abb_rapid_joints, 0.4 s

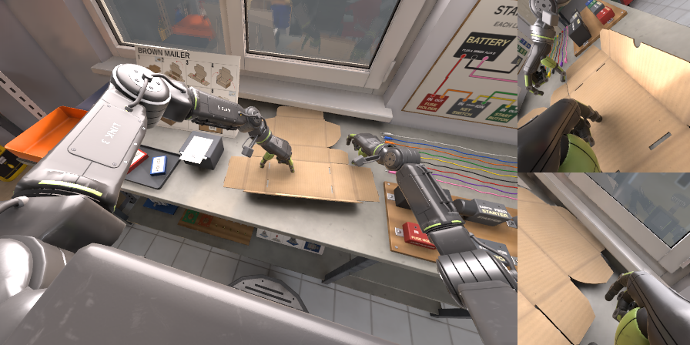R joints 43 25 -39 64 50 -35 -10, 673 -180 23, 30 13 -95, 86 39 32, 41, tips 15 9 117, 15 85 118, 6 43 75, -10 40 66, -21 39 60. L joints 90 22 -130 68 -24 34 99, 532 72 14, 1 -1 -100, -9 100 -1, 69, tips 16 12 122, 16 -101 125, 6 -44 74, -10 -40 66, -22 -39 60. Torso joints 395. Base. Head 16 54. Camera 92 20 594, 56 16 -81, 28 -96 0
T_ROB_R: MoveAbsJ [42.6,25.5,-39.3,64.3,50.1,-34.6,-9.7], vmax, fine, tool0;
T_ROB_R: g_MoveTo 40.9;
T_ROB_R: Set_thumb [15.2,8.5,117.5];
T_ROB_R: Set_index [15.3,85.4,118.1];
T_ROB_R: Set_middle [6.2,43.4,74.5];
T_ROB_R: Set_ring [-9.8,39.9,66.1];
T_ROB_R: Set_little [-21.3,39.2,60.0];
T_ROB_L: MoveAbsJ [89.7,21.7,-129.8,68.2,-24.3,33.6,99.1], vmax, fine, tool0;
T_ROB_L: g_MoveTo 69.3;
T_ROB_L: Set_thumb [15.7,11.9,122.2];
T_ROB_L: Set_index [15.5,-100.7,125.2];
T_ROB_L: Set_middle [6.1,-44.0,73.8];
T_ROB_L: Set_ring [-9.9,-40.2,66.4];
T_ROB_L: Set_little [-21.6,-39.3,59.9];
Set_torso [394.9];
Set_base [0.0,0.0,0.0];
Set_head [16.0,54.3];

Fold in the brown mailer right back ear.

T_ROB_R: MoveAbsJ [39.1,26.5,-38.2,69.6,45.1,-35.2,-4.6], vmax, fine, tool0;
T_ROB_R: Set_thumb [15.5,7.4,117.3];
T_ROB_R: Set_middle [6.2,43.3,74.6];
T_ROB_R: Set_ring [-9.8,39.9,66.2];
T_ROB_R: Set_little [-20.8,39.2,60.3];
T_ROB_L: MoveAbsJ [88.7,21.5,-129.8,67.7,-24.6,34.2,98.2], vmax, fine, tool0;
T_ROB_L: g_MoveTo 54.2;
T_ROB_L: Set_thumb [18.2,8.1,123.0];
T_ROB_L: Set_index [16.5,-91.1,127.6];
T_ROB_L: Set_middle [6.1,-44.0,73.9];
T_ROB_L: Set_ring [-10.0,-40.0,66.9];
T_ROB_L: Set_little [-21.2,-39.6,59.7];
